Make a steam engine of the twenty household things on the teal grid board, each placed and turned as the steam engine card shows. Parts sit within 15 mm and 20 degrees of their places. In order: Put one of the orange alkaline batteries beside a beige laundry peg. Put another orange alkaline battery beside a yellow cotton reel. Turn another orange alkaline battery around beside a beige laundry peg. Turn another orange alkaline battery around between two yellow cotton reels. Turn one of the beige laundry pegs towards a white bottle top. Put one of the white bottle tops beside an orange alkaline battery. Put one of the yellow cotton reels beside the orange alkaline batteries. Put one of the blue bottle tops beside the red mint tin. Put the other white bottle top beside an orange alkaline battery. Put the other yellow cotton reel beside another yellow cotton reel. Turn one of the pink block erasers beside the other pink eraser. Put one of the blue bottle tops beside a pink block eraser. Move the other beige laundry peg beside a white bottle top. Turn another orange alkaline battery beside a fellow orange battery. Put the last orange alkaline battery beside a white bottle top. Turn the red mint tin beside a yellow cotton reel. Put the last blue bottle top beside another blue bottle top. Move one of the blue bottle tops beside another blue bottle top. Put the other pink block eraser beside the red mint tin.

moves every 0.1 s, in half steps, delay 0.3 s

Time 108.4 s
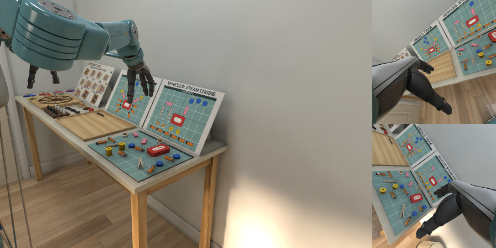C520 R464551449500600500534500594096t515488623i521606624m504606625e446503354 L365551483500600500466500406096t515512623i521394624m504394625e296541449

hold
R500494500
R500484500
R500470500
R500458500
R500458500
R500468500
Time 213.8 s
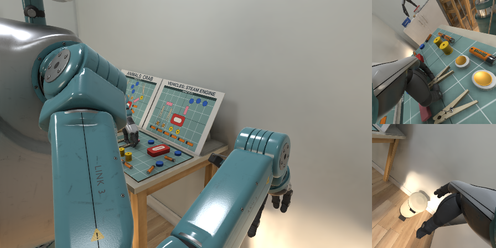C520 R548590354500600500570500571096t515488623i521606624m504606625e488561283 L442626506500600500428500569005t518469606i518441607m506456563e370547497

L500490500t500499500i499496501m500500506
L500478500t500499499i499500500m500500505
L500462500t500497499i501505499m500500502e490474506
L502452499t500495498i501507498m500500498
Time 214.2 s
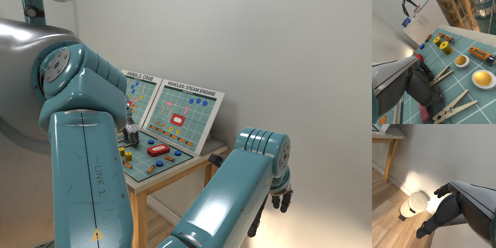C520 R548590354500600500570500571096t515488623i521606624m504606625e488561283 L442626506500600500428500569012t518472607i518433607m506456569e370547497

L508456488500498500500t500497499i501504499m500500498
L515466473500494500500t500501500i500499500m500500501
L528480452500488500500t499505501i499496501
L540492432500482500500
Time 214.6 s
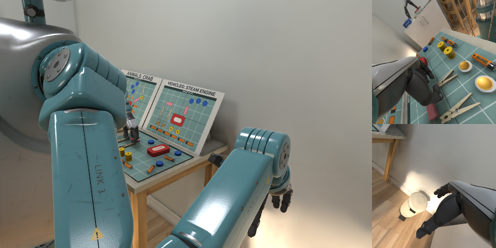C520 R548590354500600500570500571096t515488623i521606624m504606625e488561283 L442618506500600500428500569008t518470605i518436607m506456572e368542498

L549498418500480500500t500503501m500500502
L551500411499478498500e521496504
L552500408497476499500m500500501
L553500408497476499500
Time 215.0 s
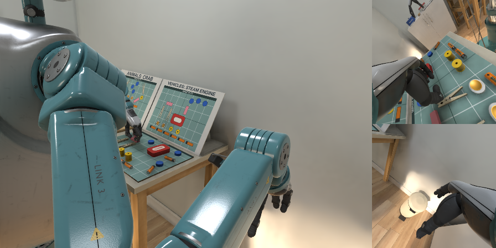C520 R548590354500600500570500571096t515488623i521606624m504606625e488561283 L448614496500600501422499563012t517472606i517434607m506456573e367540498

L553500408500478500500
L552500408500478500500
L549498413499476498500
L546500421499478498500
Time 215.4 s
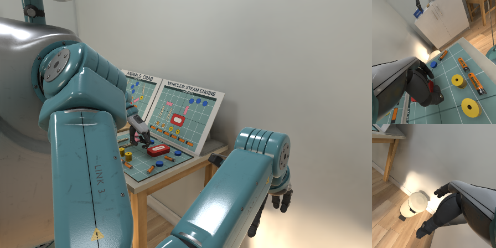C520 R548590354500600500570500571096t515488623i521606624m504606625e488561283 L459614477500600500413500549013t517473606i517433607m506456574e373540499

L536500440500484500500
L523500461500488500500
L512500480
hold
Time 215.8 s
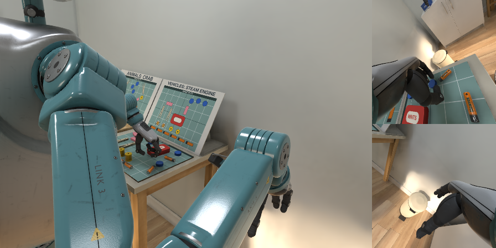C520 R548590354500600500570500571096t515488623i521606624m504606625e488561283 L470614458500600500406500535013t517473606i517433607m506456574e384547497

hold
hold
L498520501
L500540500
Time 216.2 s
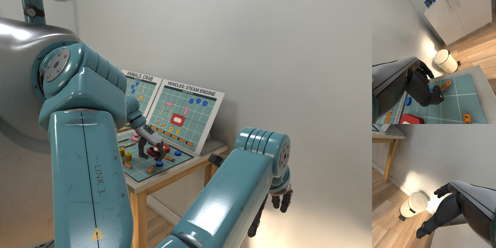C520 R548590354500600500570500571096t515488623i521606624m504606625e488561283 L473613453500600500404500530013t517473606i517433607m506456574e388550495

L500548500
L500544500
L500534500
L500522500t500497500i500502500
